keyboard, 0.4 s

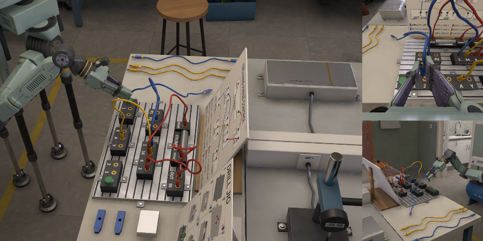R -211 1057 1285, 80 60 -8, -9 -1 -100, 12. Base. Camera 1199, -1 68 73, 100 2 0

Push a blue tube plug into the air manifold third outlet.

> d60 f18 s58 k1 l21 x12
